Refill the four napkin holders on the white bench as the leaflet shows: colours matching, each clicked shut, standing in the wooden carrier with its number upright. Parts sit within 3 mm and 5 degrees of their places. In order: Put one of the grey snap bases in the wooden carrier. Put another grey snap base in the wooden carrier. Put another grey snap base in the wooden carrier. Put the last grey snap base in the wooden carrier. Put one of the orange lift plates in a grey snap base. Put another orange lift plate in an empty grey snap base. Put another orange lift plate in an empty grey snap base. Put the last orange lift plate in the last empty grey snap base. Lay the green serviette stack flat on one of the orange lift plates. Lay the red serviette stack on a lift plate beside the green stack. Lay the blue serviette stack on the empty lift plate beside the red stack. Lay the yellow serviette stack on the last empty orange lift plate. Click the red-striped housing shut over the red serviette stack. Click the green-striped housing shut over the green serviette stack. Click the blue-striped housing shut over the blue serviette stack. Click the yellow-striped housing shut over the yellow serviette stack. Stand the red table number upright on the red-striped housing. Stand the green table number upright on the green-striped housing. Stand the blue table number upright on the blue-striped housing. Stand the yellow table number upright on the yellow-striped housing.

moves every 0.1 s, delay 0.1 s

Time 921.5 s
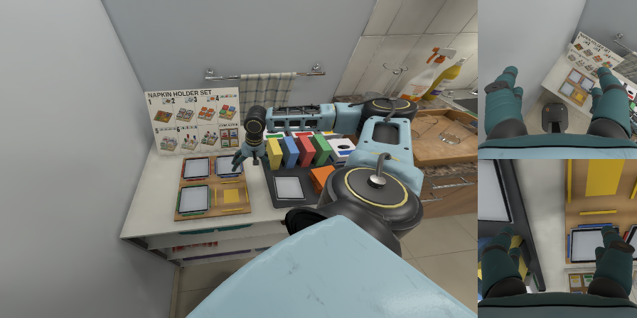C548 R518624350499600501400499495112t519429628i519571628m481571628r481429628e588553323 L429472300464577552578494563111t519566631i519434631m481434631r481566631e446488221 E459549

R564495474499503499500e546491446
R565499477498503499500e541492441
R564504480499503499500
R561511483499503499500
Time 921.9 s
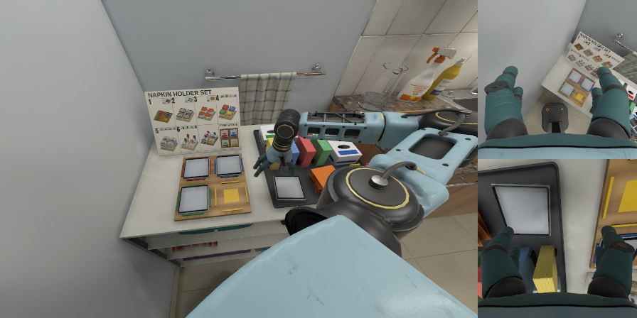C548 R540624342499600501400499499112t519429628i519571628m481571628r481429628e603549302 L429472300463577552578494563111t519566631i519434631m481434631r481566631e446488221 E459549

R547519488499503499500
R530524493
R515521497
R506514498
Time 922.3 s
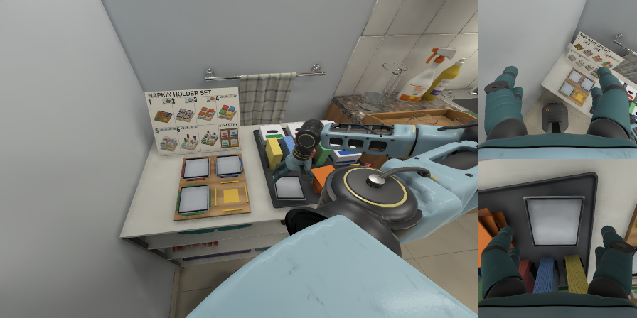C548 R552630340500600500400500501112t519429628i519571629m481571629r481429628e606547294 L429472300463577552578494563111t519566631i519434631m481434631r481566631e446488221 E459549

hold
hold
hold
R500510499
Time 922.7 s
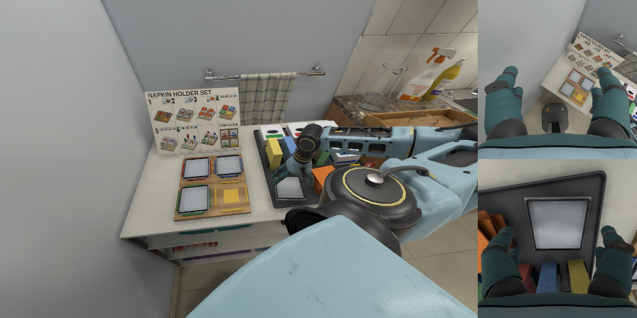C548 R553633339500600500400500501112t519429628i519571629m481571629r481429628e606547294 L429472300463577552578494563111t519566631i519434631m481434631r481566631e446488221 E459549

R500521499e498506508
R500527499e497507511
R500525499e496504512
R500518498e497502509
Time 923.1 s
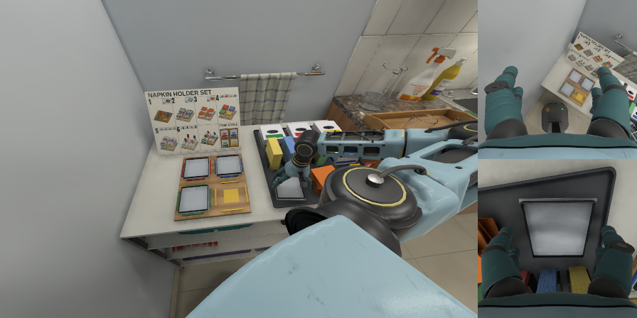C548 R553641339500600500400500501112t519429628i519571629m481571629r481429628e605548297 L429472300463577552578494563111t519566631i519434631m481434631r481566631e446488221 E459549

R500510498
hold
hold
hold
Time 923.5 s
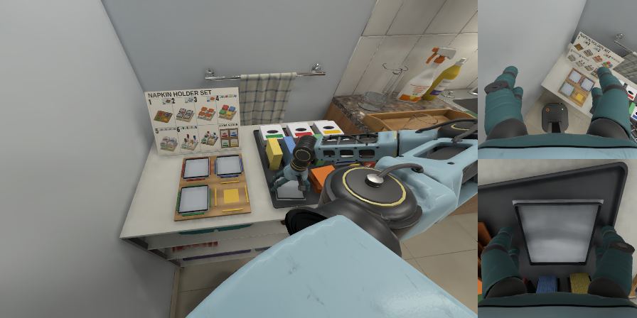C548 R553644339500600500400500501112t519429628i519571629m481571629r481429628e604549299 L429472300463577552578494563111t519566631i519434631m481434631r481566631e446488221 E459549

hold
R500500499t500511503i500487503m500487503r500513503
hold
Rt500508502i500489502m500489502r500510502
R500500499t500503501i500498501m500498501r500502501
